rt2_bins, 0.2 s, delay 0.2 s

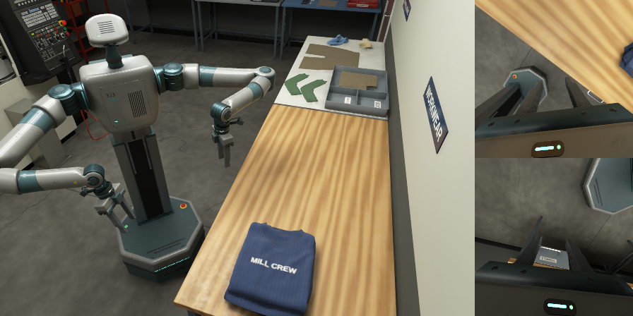R 516 -148 926, 19 21 -96, -78 62 -2, 63. L 419 332 1008, 0 0 -100, 100 0 0, 59. Base. Camera 1465 -91 1941, -70 33 -63, 44 90 -2

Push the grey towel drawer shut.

0 112 108 144 118 135 134 124 128 128 128 128 128 128 138 128 128 128
